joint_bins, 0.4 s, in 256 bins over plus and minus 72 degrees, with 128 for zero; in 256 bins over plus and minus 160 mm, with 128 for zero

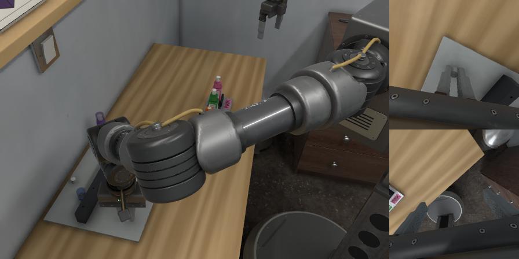R joints 107 33 -112 99 -76 12 155, 541 -265 204, 0 0 -100, 0 -100 0, 110. L joints 95 77 -125 95 -59 -2 60, 381 591 39, 0 0 -100, 73 68 0, 13. Torso joints 766. Base. Camera -69 847 815, 48 -55 -68, -73 -68 3

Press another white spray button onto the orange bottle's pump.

128 128 128 128 128 128 128 255 134 120 138 152 112 123 159 14 128 128 128 128
